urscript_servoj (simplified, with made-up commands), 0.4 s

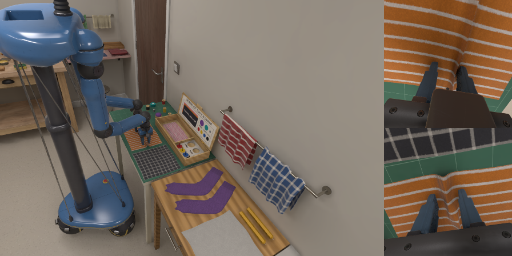R joints -23 -5 90 0 -85 -67, 374 -91 13, 0 0 -100, -100 0 0, 36. L joints -26 -3 88 0 -85 -64, 380 69 13, 0 0 -100, -100 1 0, 35. Torso joints 800. Base. Camera -56 -1277 1108, 45 66 -60, 86 -50 10
right: servoj([-0.4002, -0.0842, 1.5720, -0.0008, -1.4889, -1.1660])
right: rq_move(158)
left: servoj([-0.4563, -0.0455, 1.5317, -0.0005, -1.4859, -1.1224])
left: rq_move(161)
set_torso([0.800])
set_base([0.000, 0.000, 0.0000])

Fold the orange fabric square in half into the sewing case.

right: servoj([-0.4047, -0.0809, 1.5607, -0.0013, -1.4811, -1.1537])
right: rq_move(193)
left: servoj([-0.4544, -0.0457, 1.5237, -0.0004, -1.4775, -1.1246])
left: rq_move(188)
set_base([0.000, 0.000, 0.0001])
